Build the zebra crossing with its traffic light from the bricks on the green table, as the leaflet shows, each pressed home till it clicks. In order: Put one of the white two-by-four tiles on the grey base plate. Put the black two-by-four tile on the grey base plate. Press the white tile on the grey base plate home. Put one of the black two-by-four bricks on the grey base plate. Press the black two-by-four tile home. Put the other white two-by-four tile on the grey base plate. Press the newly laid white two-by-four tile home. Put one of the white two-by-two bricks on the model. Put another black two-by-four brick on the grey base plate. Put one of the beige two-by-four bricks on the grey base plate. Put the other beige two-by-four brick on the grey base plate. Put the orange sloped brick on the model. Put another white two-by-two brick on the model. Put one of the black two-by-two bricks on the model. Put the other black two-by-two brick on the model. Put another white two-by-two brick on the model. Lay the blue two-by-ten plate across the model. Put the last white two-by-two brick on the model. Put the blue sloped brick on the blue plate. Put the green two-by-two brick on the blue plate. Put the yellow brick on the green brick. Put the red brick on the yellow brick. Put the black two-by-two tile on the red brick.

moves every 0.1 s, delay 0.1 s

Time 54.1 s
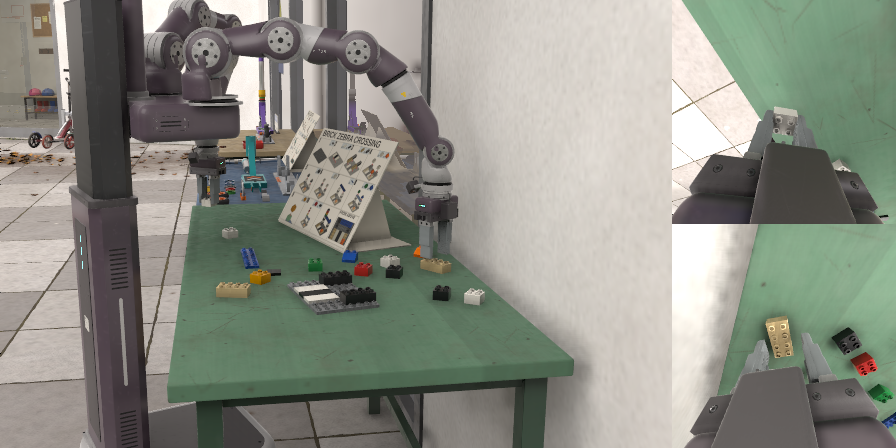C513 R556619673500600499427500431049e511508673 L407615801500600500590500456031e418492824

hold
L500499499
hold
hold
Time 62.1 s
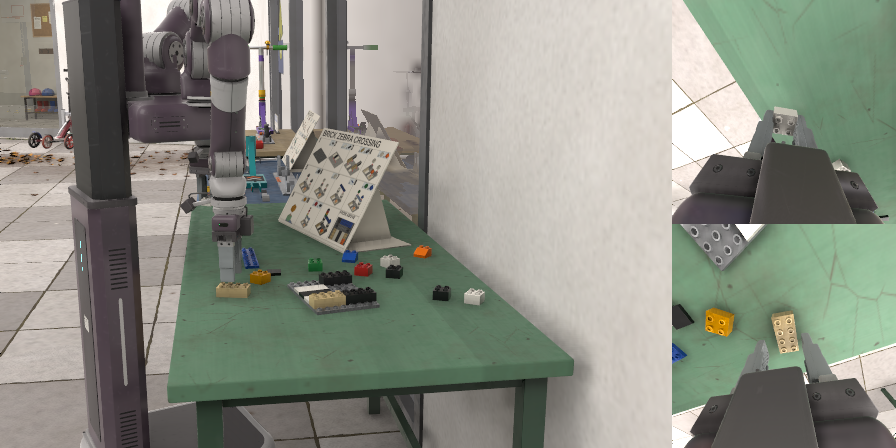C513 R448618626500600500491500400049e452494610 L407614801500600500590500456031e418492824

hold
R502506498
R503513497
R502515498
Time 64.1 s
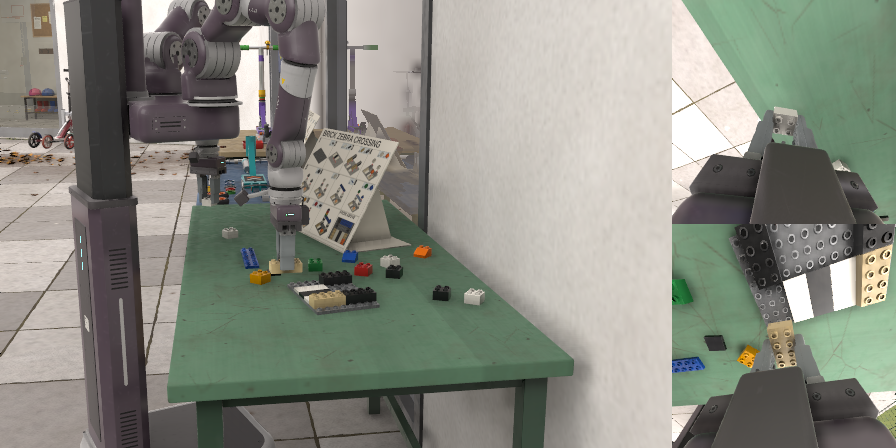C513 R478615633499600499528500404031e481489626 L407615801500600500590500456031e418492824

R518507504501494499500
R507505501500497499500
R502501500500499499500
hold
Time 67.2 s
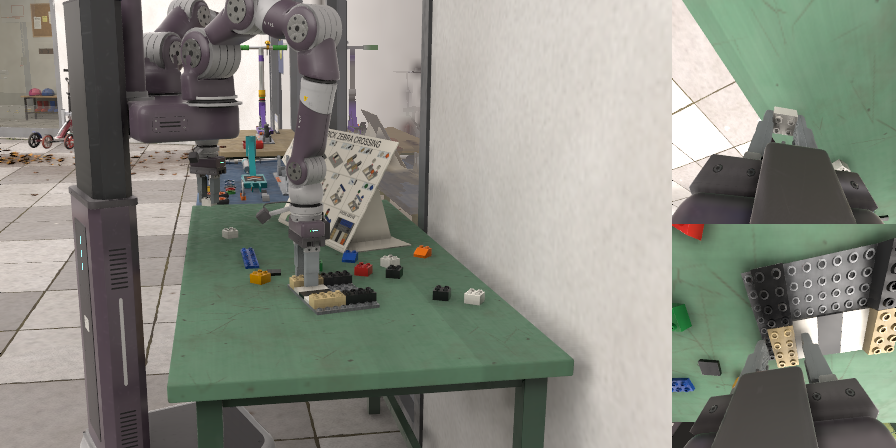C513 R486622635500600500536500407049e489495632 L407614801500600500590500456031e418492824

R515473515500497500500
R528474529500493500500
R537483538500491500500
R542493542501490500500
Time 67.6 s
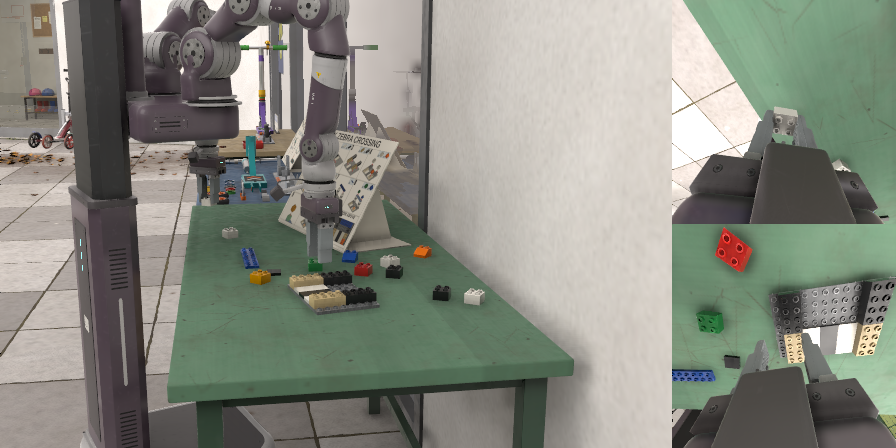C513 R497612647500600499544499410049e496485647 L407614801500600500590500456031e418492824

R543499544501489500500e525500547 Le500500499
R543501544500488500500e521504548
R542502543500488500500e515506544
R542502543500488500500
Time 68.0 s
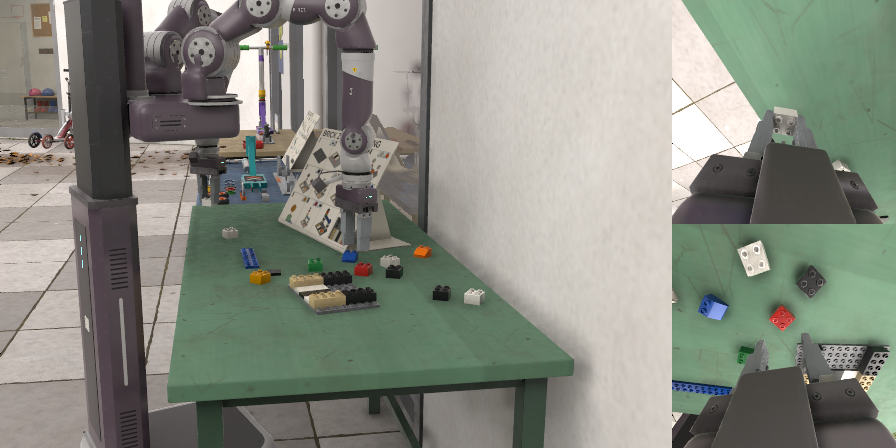C513 R514612664500600500557500418049e503485663 L407615801500600500590500456031e418492824

R543502545500488499500
R544503545501488499500
R544503545501488500500
R543503545501489500500
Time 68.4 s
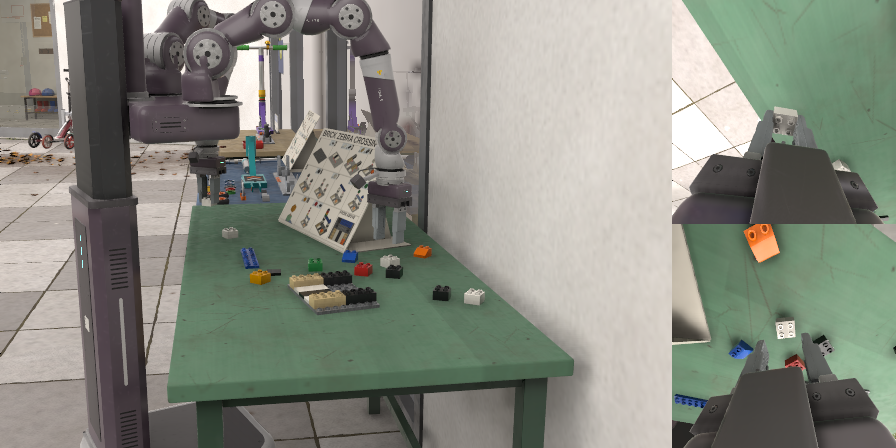C513 R533613684499600499571500429049e507490680 L407615801500600500590500456031e418492824

R541506543501490499500
R538509539501491499500
R528512529501494499500
R517512517501496499500
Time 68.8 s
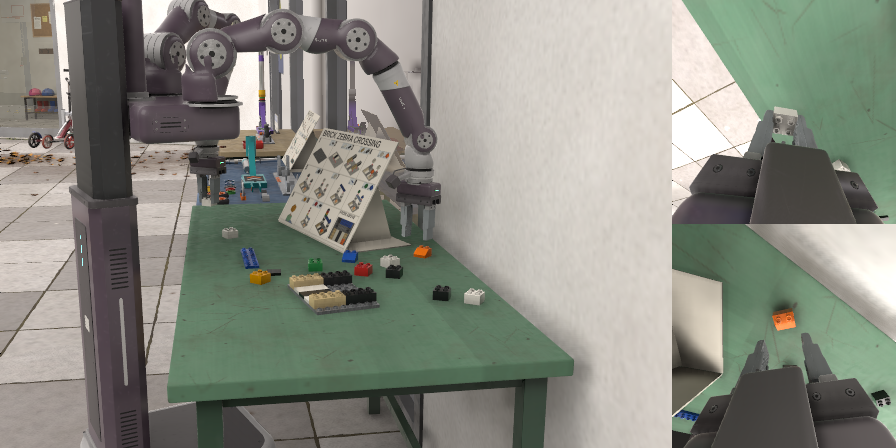C513 R550616703499600499580500440049e509501692 L407615801500600500590500456031e418492824

R507508507
hold
R500500500
hold
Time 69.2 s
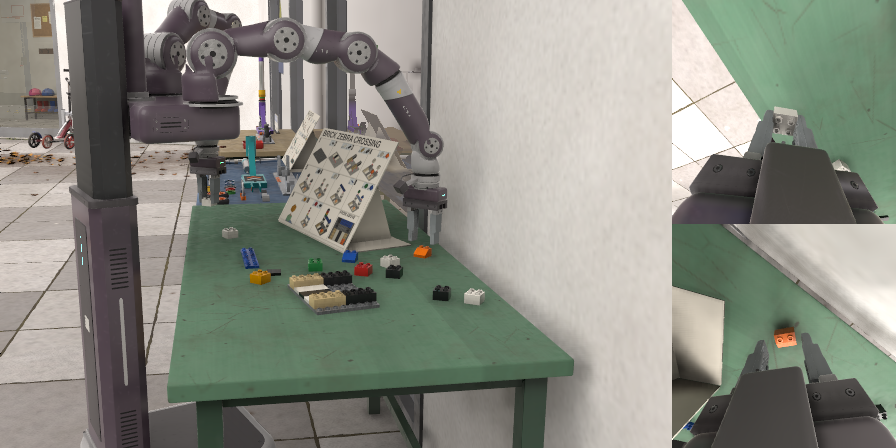C513 R552619706500600500581500442049e510508694 L407615801500600500590500456031e418492824

hold
R499506498
R498513496500499500500
R498515496
R499513498
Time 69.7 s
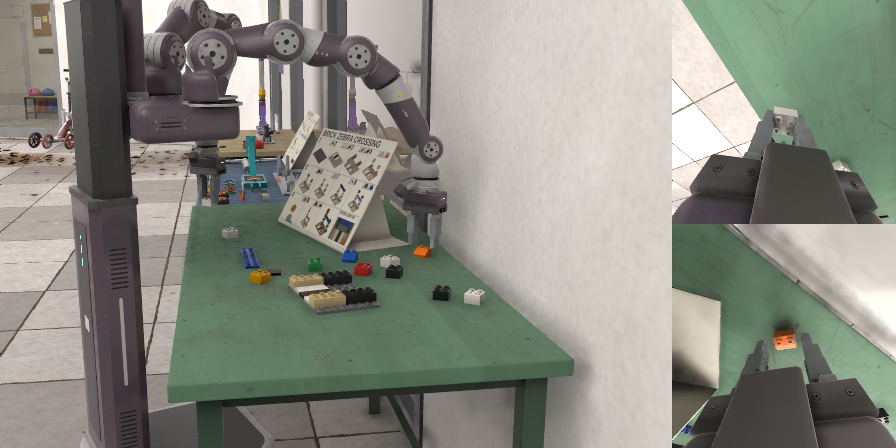C513 R552622705499600500582500442049e510511694 L407615801500600500590500456031e418492824

R499508499
R499502500500500499460
R500498500500500499460
R499498500500500500468
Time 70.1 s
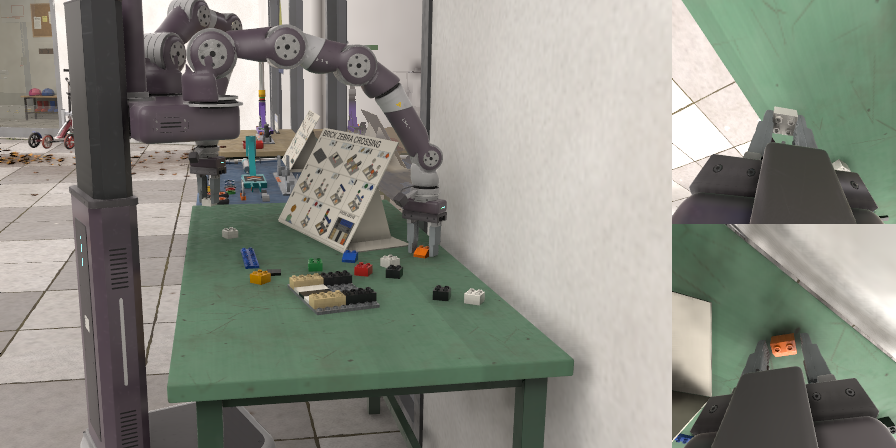C513 R552626705500600500582500443031e509515694 L407615801500600500590500456031e418492824

hold
R499498499
R498489497
R495480492500499500500
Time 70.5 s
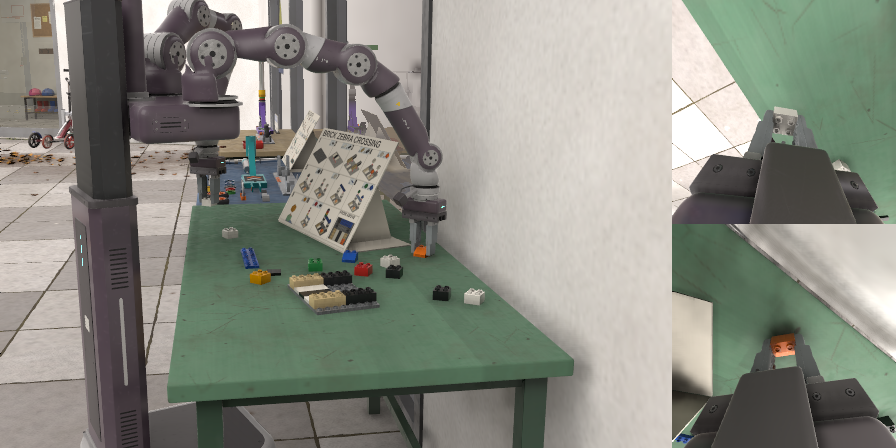C513 R552625705500600500582500443031e510515694 L407615801500600500590500456031e418492824

R484480475500495500500
R474486458500490500500
R468491449500487501500
R466494446500486501500
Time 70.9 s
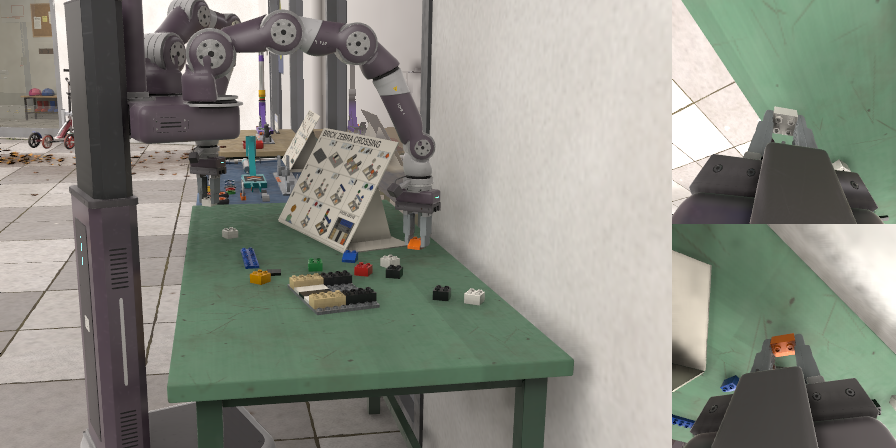C513 R546618694501600500586499449031e510502687 L407615801500600500590500456031e418492824

R465495445500484501500
R465496446499483500500
R466496446499483500500
R466497445500482501500
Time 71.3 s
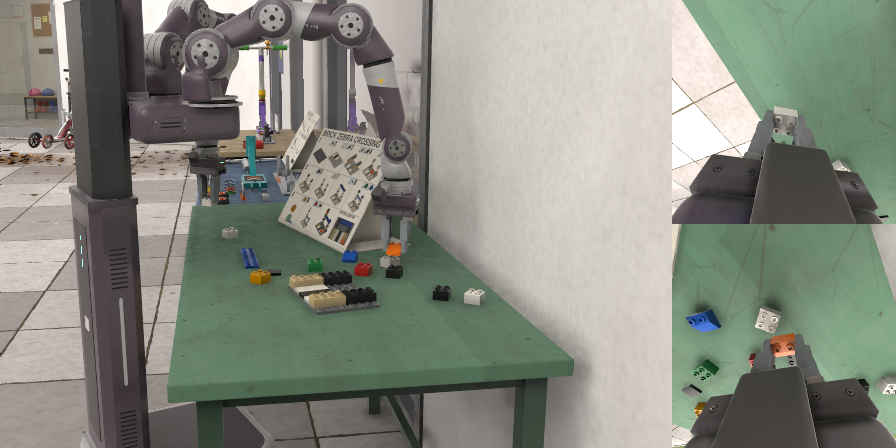C513 R532616670501600500596499471031e507494671 L407615801500600500590500456031e418492824

R466497445500482501500
R466496446499482500500
R465496446499482500500
R466496446500483500500
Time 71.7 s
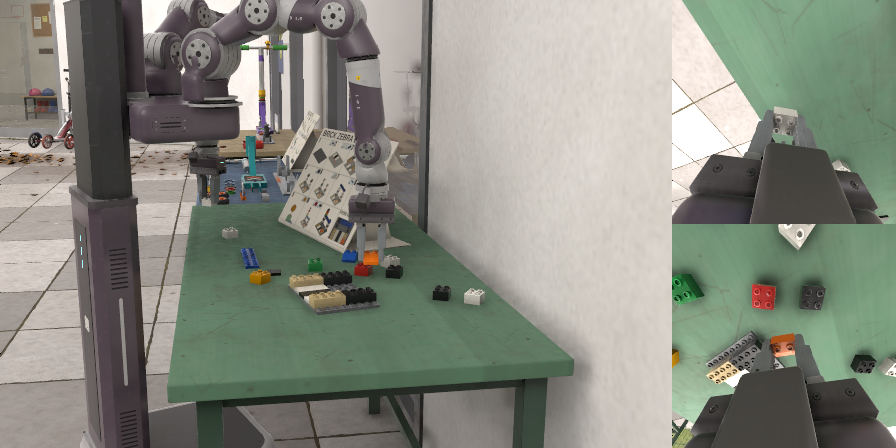C513 R516614643501600500600499501031e499490646 L407615801500600500590500456031e418492824

R465497445500483500500
R466498445500484500500
R467499446499486500500
R469500451499488500500
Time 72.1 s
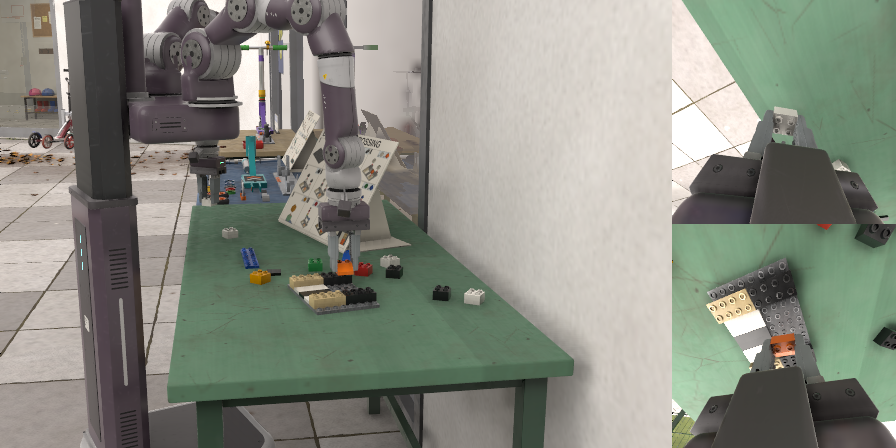C513 R504613622501600501597499523031e489489631 L407615801500600500590500456031e418492824

R477504464499491501500
R486508478499495501500
R493506490
hold
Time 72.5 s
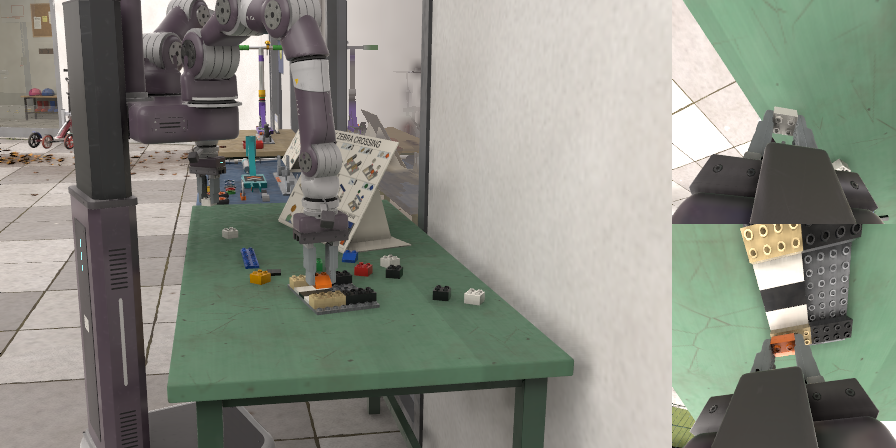C513 R494615605500600500593500536031e480492620 L407614801500600500590500456031e418492824

hold
hold
R500503499
R500506498
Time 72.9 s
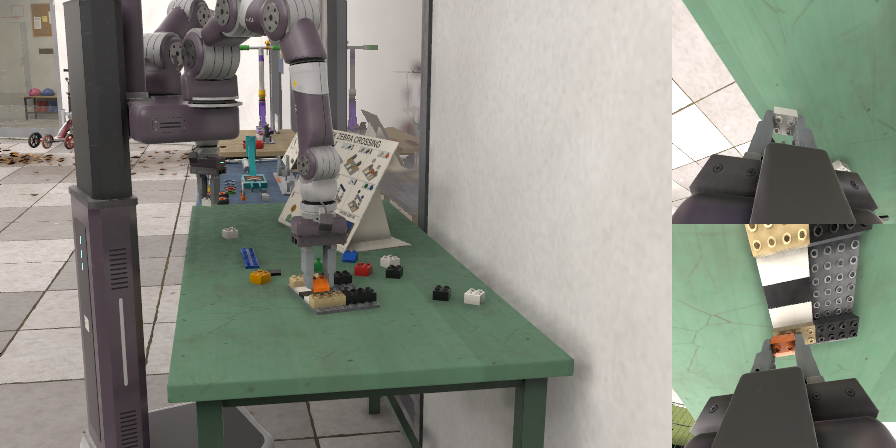C513 R493616605500600500593500536031e479493620 L407615801500600500590500456031e418492824

R500505500
R500503501
R499501502
R499500501
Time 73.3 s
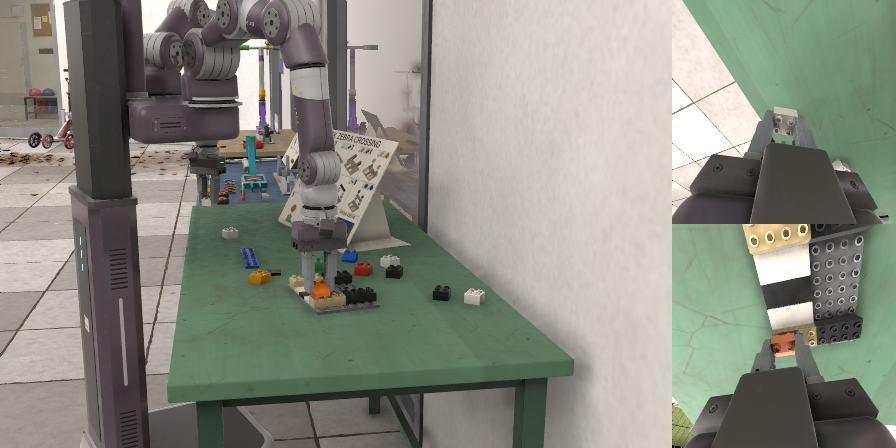C513 R494618604500600500593500536031e480495619 L407614801500600500590500456031e418492824

R499500501
hold
hold
R500502500
R500504500
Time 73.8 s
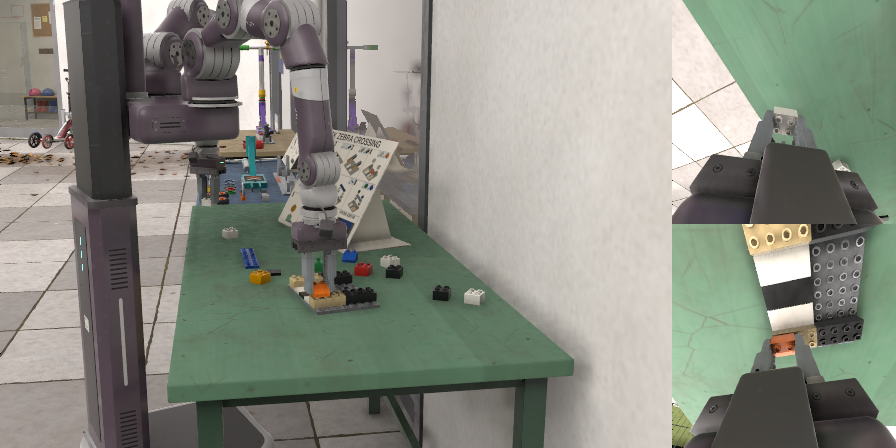C513 R494619605500600500593500536031e480495620 L407614801500600500590500456031e418492824

R500506500
R500508500
hold
R500506500
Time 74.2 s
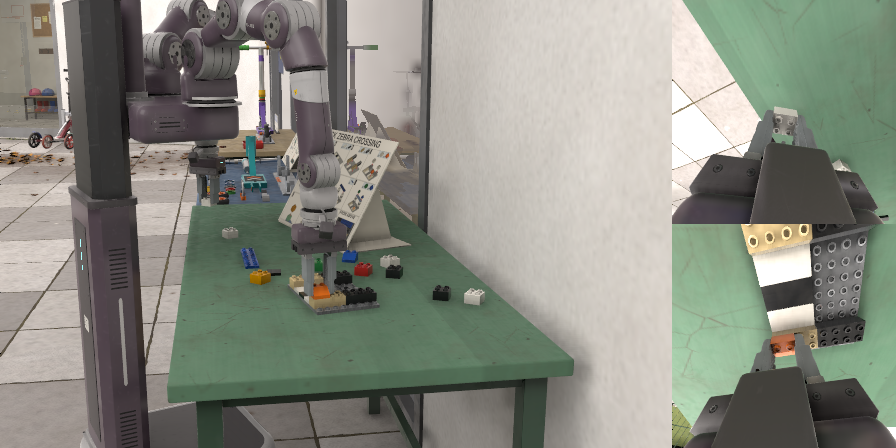C513 R494620605500600500593500536031e480496619 L407615801500600500590500456031e418492824

hold
hold
R500502500 L508499492500502500500
R500499500501500500518 L518499483500504500500
L529499474500506500500
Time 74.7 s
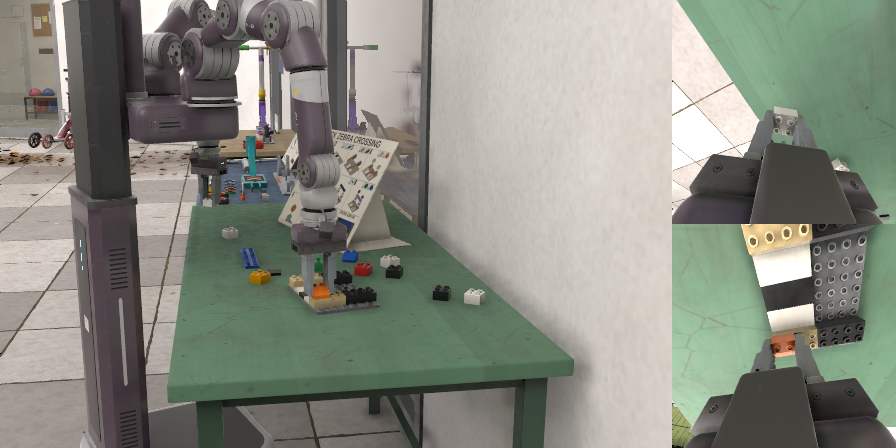C513 R494620605500600500593500536031e480496619 L409615799500600500589500454031e420492823

R499499500 L537499466500509499500
L542499461499512499500
R499497501 L544499459499513499500
R500487501 L544499459499514499500
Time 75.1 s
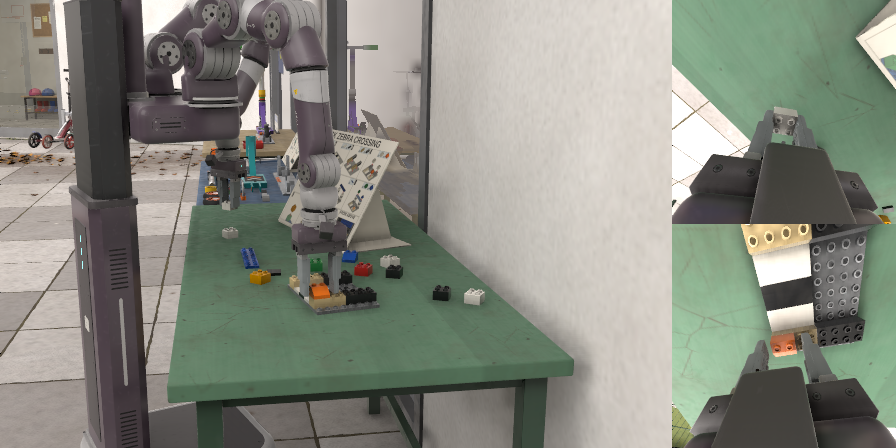C513 R494619605500600500593500536049e480496619 L426614784499600501581501442031e445492800

R502477504 L543500459498515499500
R510474521500504500500 L543500459498515499500
R520477539500508500500 L543499459499515499500
R527487549500511500500 L544499460499515500500
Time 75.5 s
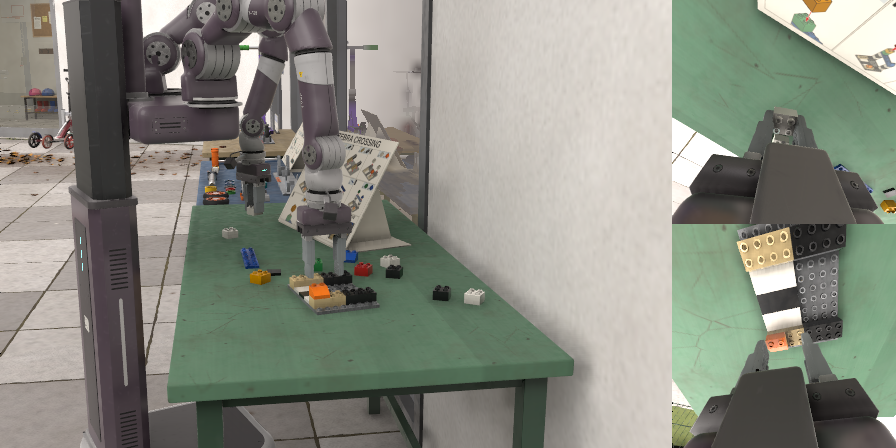C513 R497611611500600500595500532049e481488623 L445614766500600501566501425031e457489770

R529498554500512500500 L544499460498515500500
R530504556500513500500 L544499460498514500500
R530505556500514500500 L543499460499513500500
R530506556501515500500 L542498462500512499500
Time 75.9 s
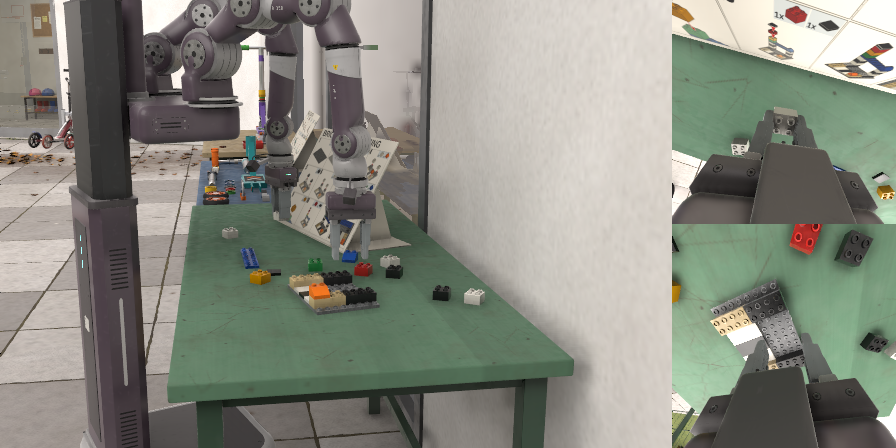C513 R510610635500600499599500513049e493485640 L465614748499600500549501413031e459487751

R530507556501516500500 L538498465500511499500
R531507557500516499500 L530499472499508499500
R531506556500515499500 L519499482499504500500
R530506557501515500500 L509499492499502500500
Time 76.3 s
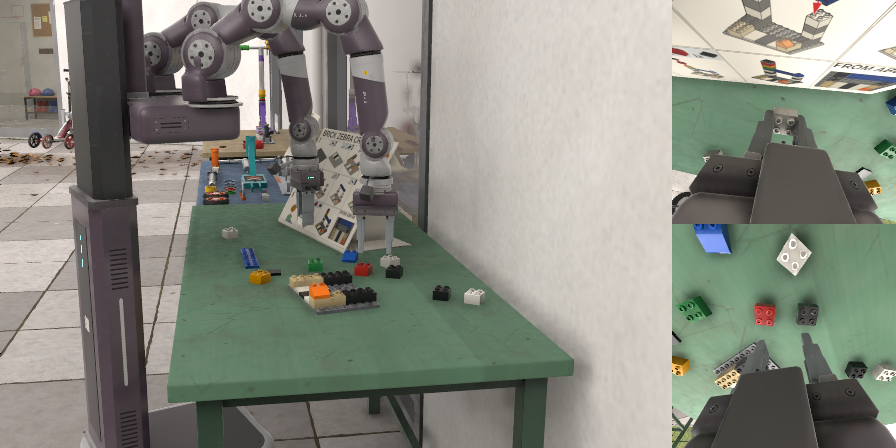C513 R523613659500600499599500490049e503488660 L480614735500600500536500407031e459490741

R531506556501515499500 L502499498
R531506556500515499500 L499499500500500499500
R530506556500514499500
R530507555501512499500 L499499500
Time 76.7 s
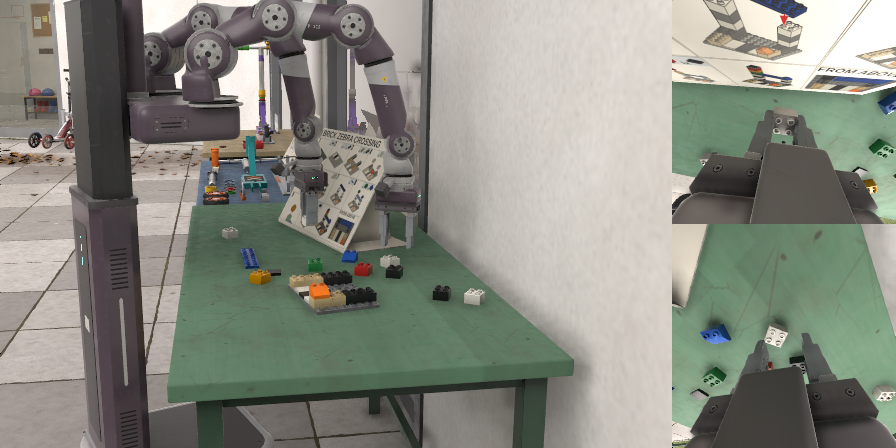C513 R537616684500600499595500468049e508494680 L481614733500600500535500406031e459490740

R528506551501511499500
R521504540501508499500
R514503527501505499500
R506501514
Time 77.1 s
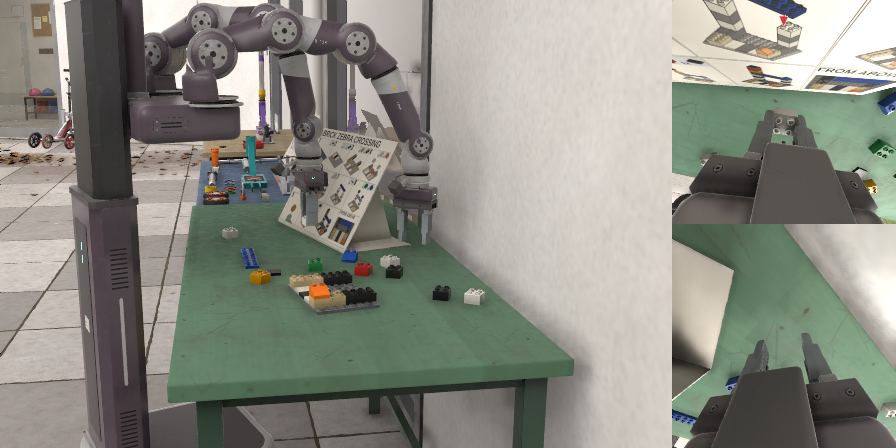C513 R547618704500600499589500455049e509503693 L482614733500600500535500406031e459490740

hold
hold
hold
B499498500
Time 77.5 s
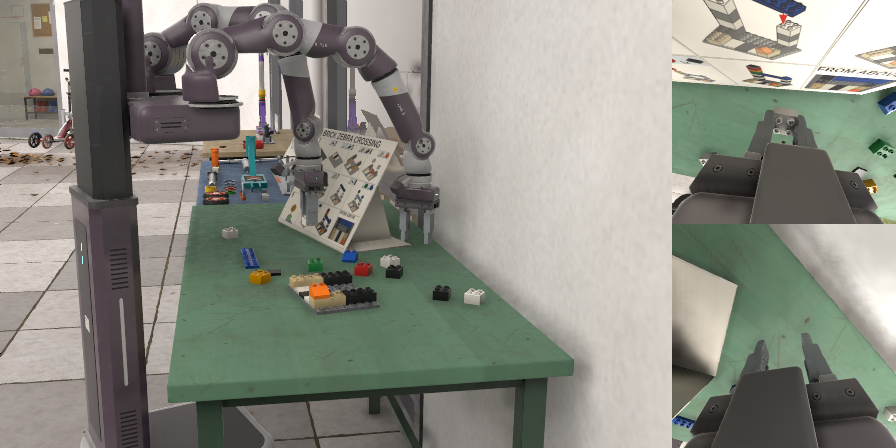C513 R548619706500600500589500454049e508505695 L482614733500600500535500406031e459490740

B497491500
B495481500
B492472500
B489463500
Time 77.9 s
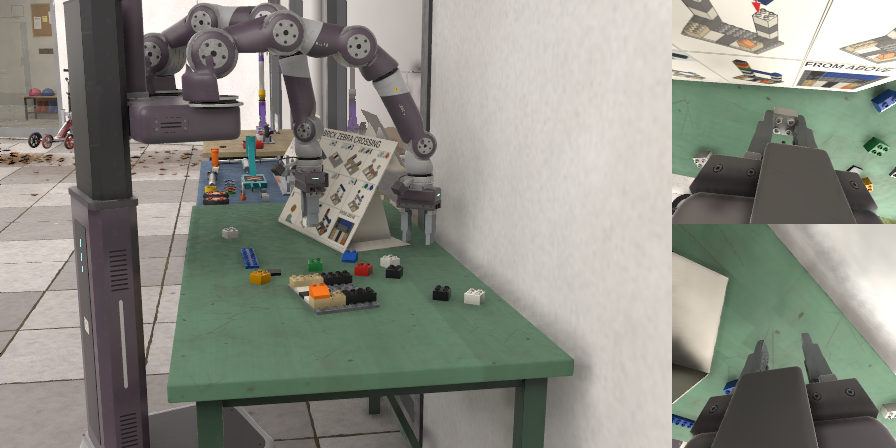C513 R549619701501600500589499454049e509505691 L483614728500600500535500406031e460490735

B486455500
R500499499 B484449500
B483444500
B482441500
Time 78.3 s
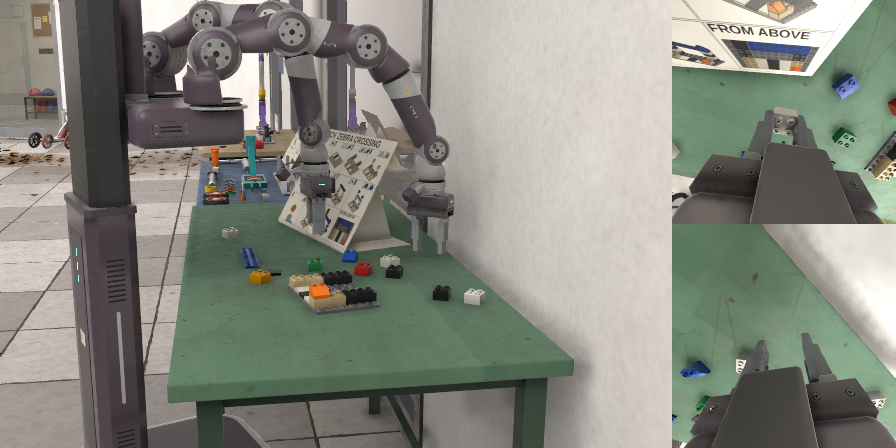C513 R554619679501600500589500454049e514505671 L487614707500600500535500406031e464490716

B481438500
B481437501
B481437501
B482441500
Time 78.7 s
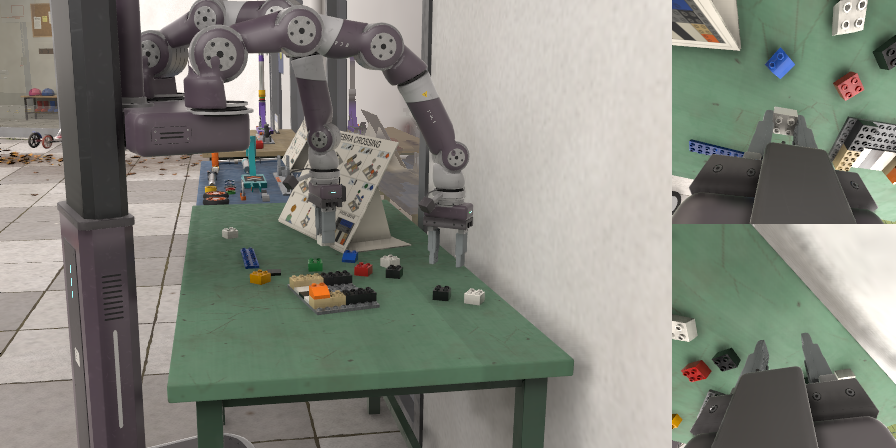C513 R561619651500600500589500454049e520505644 L494614678500600500535500406031e470490688

B483443500
B484449500
B486456500
B489463500
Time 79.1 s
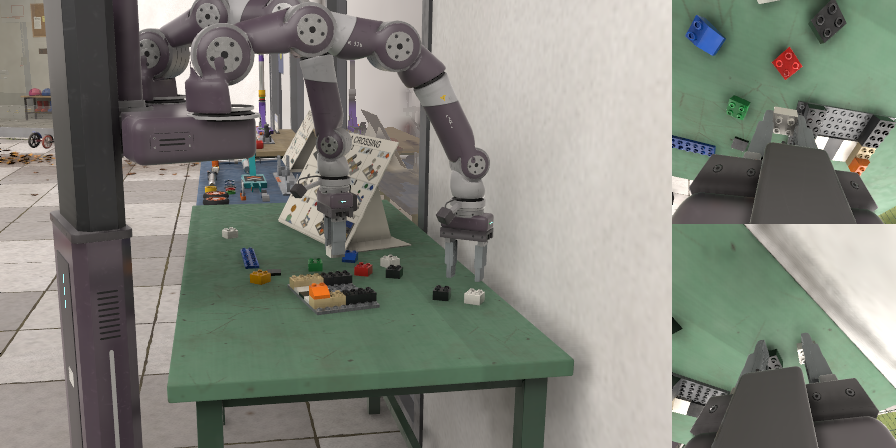C513 R566619626500600500589500454049e525505618 L499614654500600500535500406031e476490663

B492471500
R499499501 B494481500
B497491500
hold
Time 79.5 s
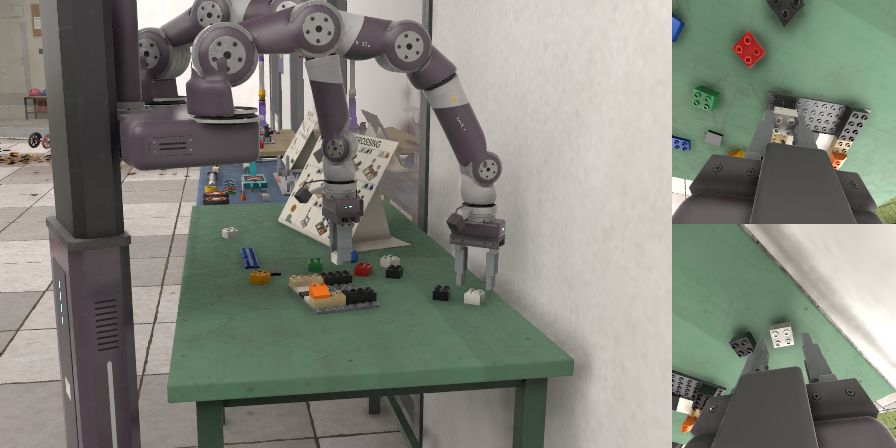C513 R569619615500600500589500454049e528505605 L502614642500600500535500406031e479490649

hold
hold
hold
R499500499
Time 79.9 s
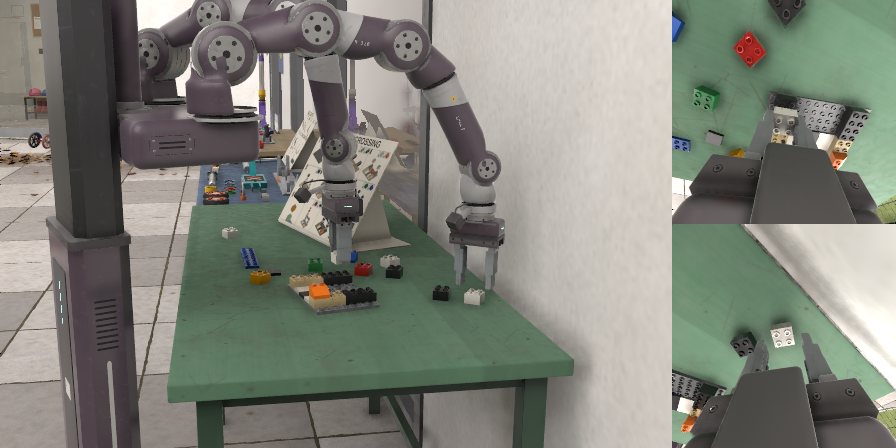C513 R568619615500600500589500454049e528505604 L501614643500600500535500407031e479490649

R499505501 L500504499
R499511504500499500500 L501509499
R499514503 L501510499
R499512501 L500508500
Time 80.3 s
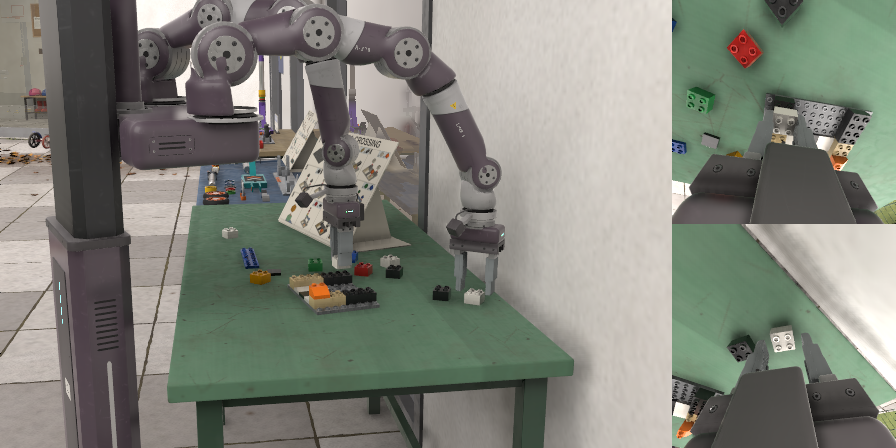C513 R568623616500600500589500455049e529508605 L502617642500600500535500406031e479493648

R500506500 L499506501
R499501500 L500503501
L500501501
L499501501
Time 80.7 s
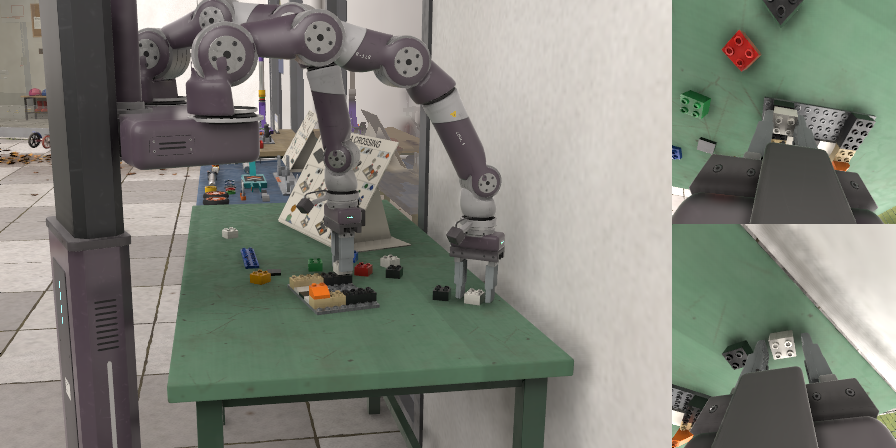C513 R568625616500600500589500455049e529512605 L503619642500600500535500406031e480496648

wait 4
R499498501
hold
hold
hold
L498499501
L498497502
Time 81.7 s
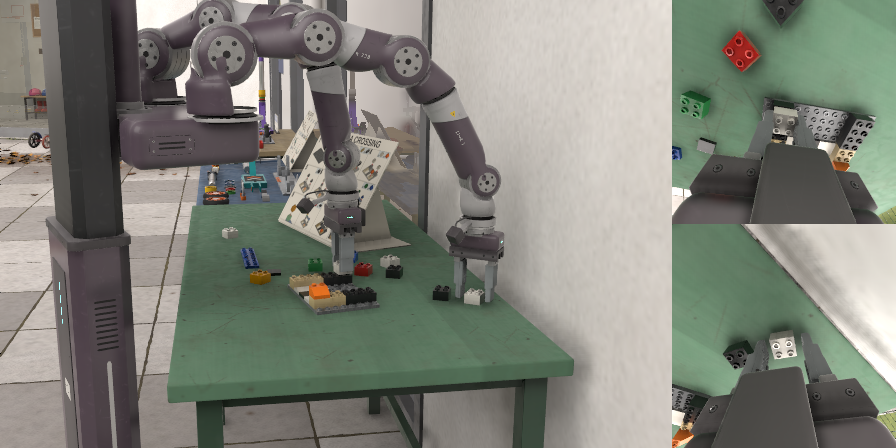C513 R568625616500600500589500455049e529512605 L503619642500600500535500406031e480496648

hold
hold
L499500500
L499501500
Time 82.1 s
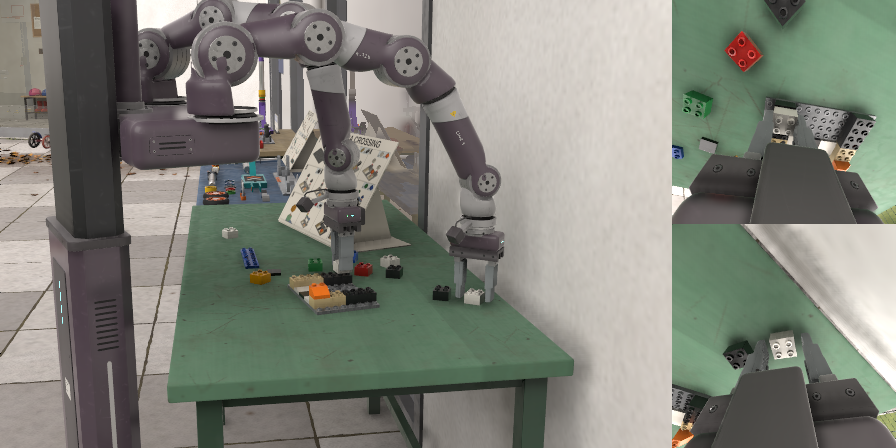C513 R568625616500600500589500455049e529512605 L502619643500600500535500406031e480495649

L499501500
L499501500
hold
hold
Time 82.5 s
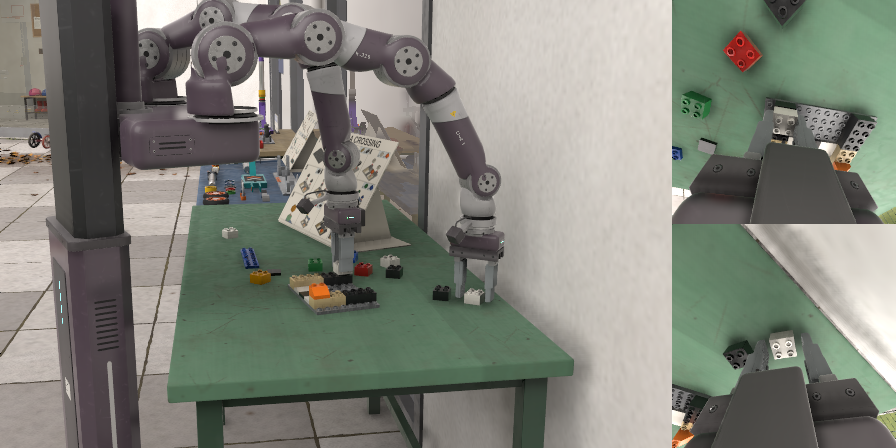C513 R568625616500600500589500455049e529512605 L502620642500600500535500407031e480496648

R499499500500500500460 L499502500
R499499500500500500460 L499505500
R499499500500500500462 L499506500
L499507500
L499506500
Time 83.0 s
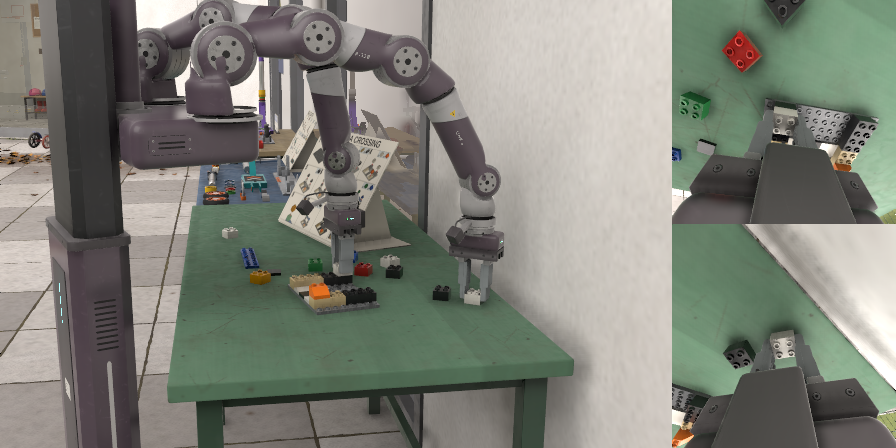C513 R568625616500600500589500455031e529512605 L502621642500600500535500406031e480497648

hold
hold
L499503501
L498499501499499500518
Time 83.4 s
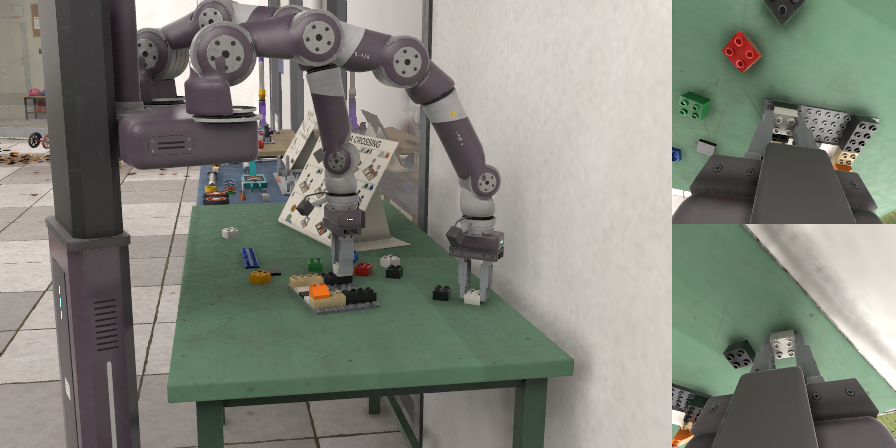C513 R568625616500600500589500455031e529512605 L502621642500600500535500406031e480497648

R499499501
L499498500
hold
L499497500
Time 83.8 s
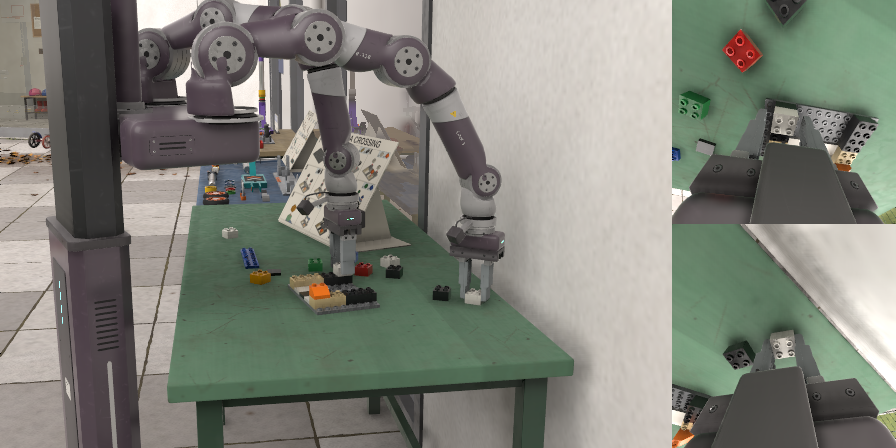C513 R569625616500600500589500455031e529512605 L502620643500600500536500407049e480496649

L499490500
L502482503501502500500
L517481512501510500500
R499497500 L532486521500519500500
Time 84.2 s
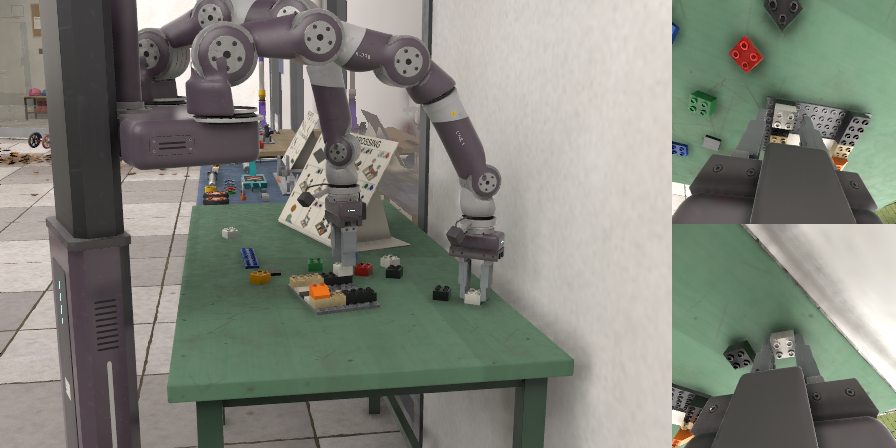C513 R568625616500600500589500455031e529512605 L504615643500600500533500406049e480493649

R499488500 L540493525500526500500
R495477500500502500500 L541500526500529500500
R477471499500508500500 L539505525500529499500
R458470498499516501500 L536508523501526499500
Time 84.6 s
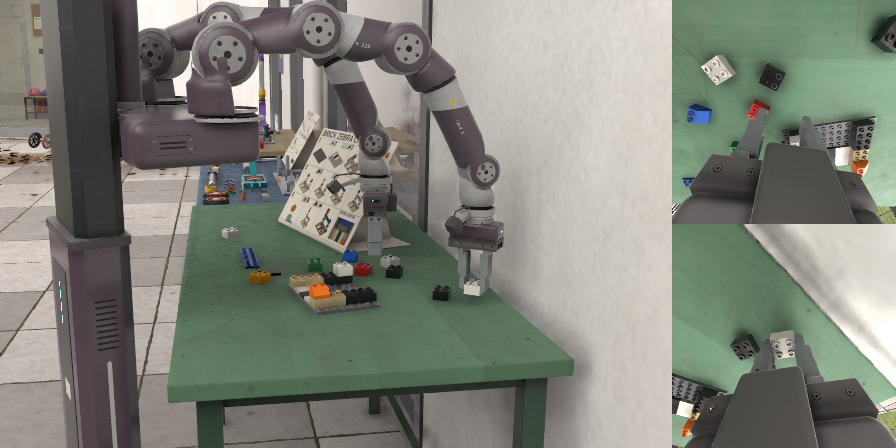C513 R567619616501600501588500452031e528506605 L522614654499600499494499400049e483496658

R446476498499521501500 L525511517501519499500
R439484497500524501500 L514512510500512499500
R436490497500526501500 L506508504
R436494497500526501500 L501503501501501499500
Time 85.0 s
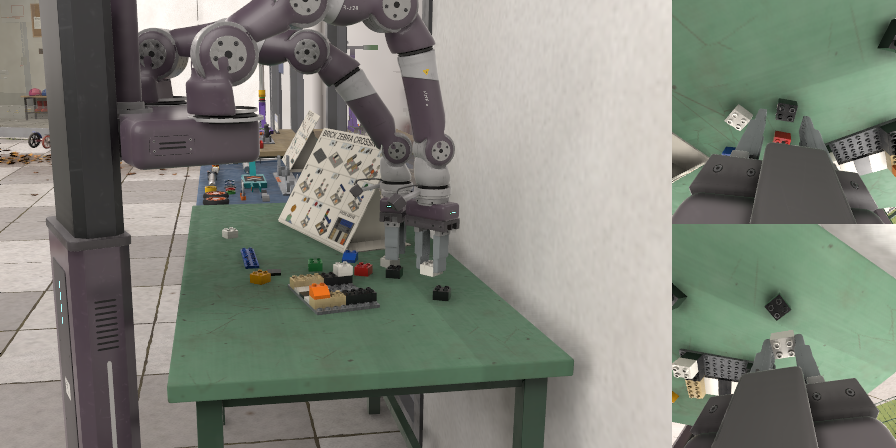C513 R543610614501600500568499426031e523488607 L532619661499600500469499405049e485508664

R439500497500524501500
R444506496500520501500
R462512497500513501500
R480516500500507501500
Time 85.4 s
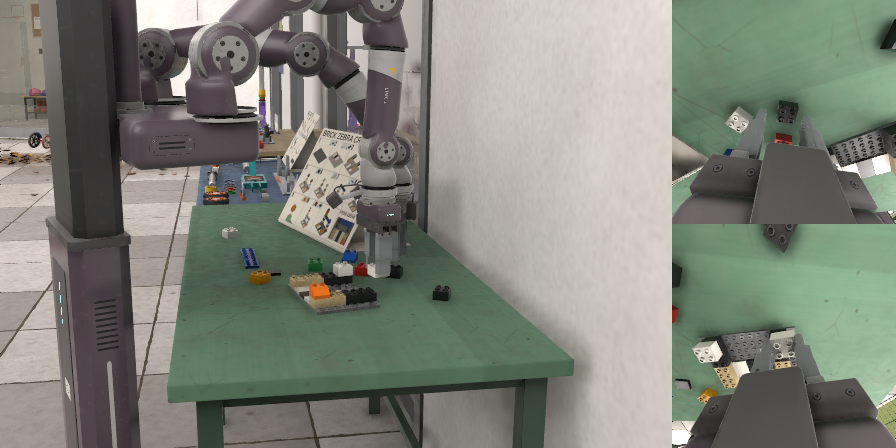C513 R519611612500600500540500408031e517484610 L532619661500600500469500405049e485509663

R492511500
R497503500500501500500
hold
hold
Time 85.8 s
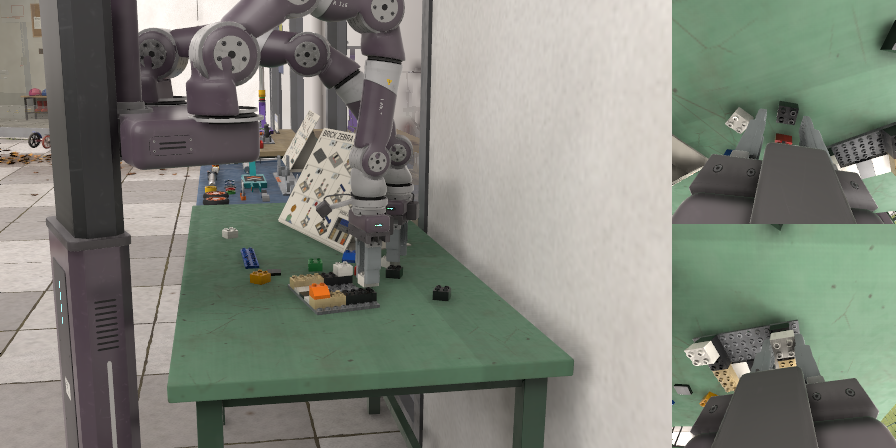C513 R516615612500600500536500407031e517489612 L532619661500600501469500405049e485509663

hold
hold
L499499501
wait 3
R497503502 L496507497
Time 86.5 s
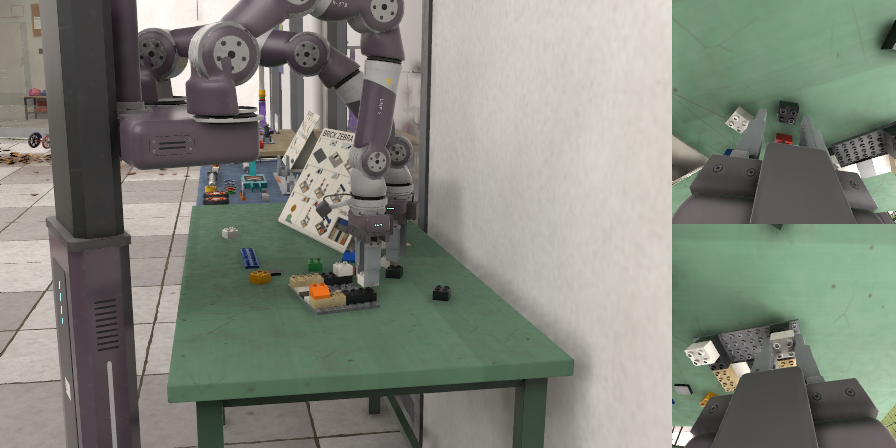C513 R516615612500600500536500407031e517489612 L532619661500600501469500405049e485509664

R495507503 L494515495
R496506502 L496518497
R499503502 L498516499
R500501501 L499510500
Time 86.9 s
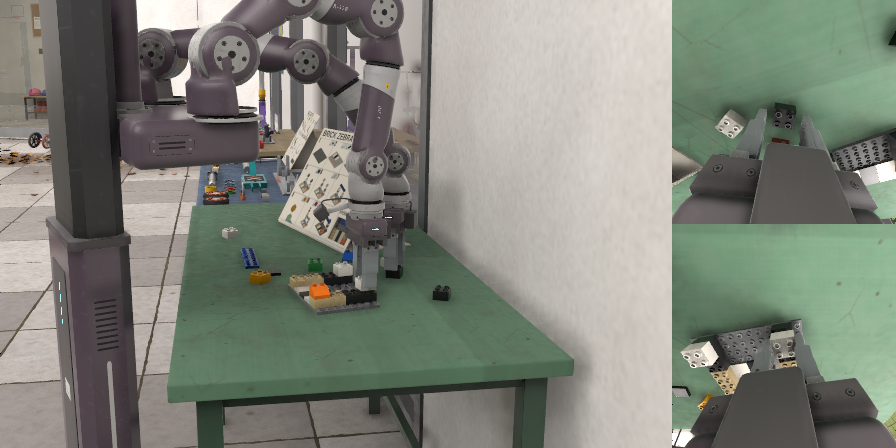C513 R515618613500600500536500407031e517491613 L531625659500600501469501405049e485514663

R500501500
hold
hold
hold
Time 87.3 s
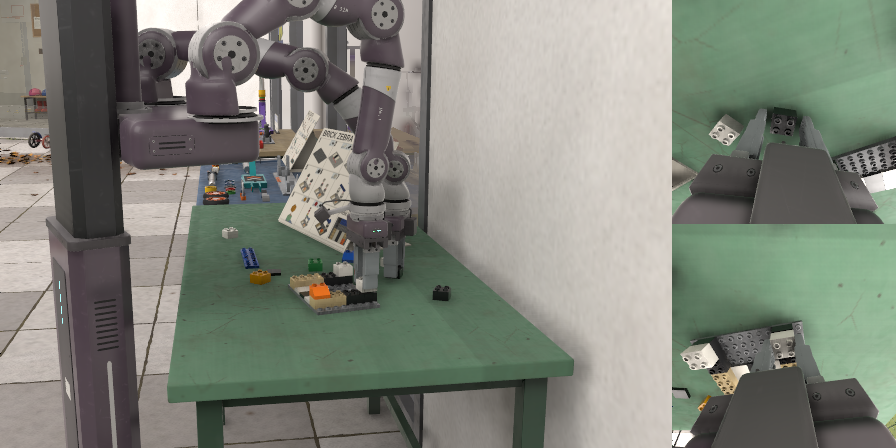C513 R515618613500600500536500407031e517492613 L531627659500600501469501405049e485517663

R499502500 L499499500499500500460
R499504500 L499499500499500500460
R499506500 L499499500500500500465
R499507500
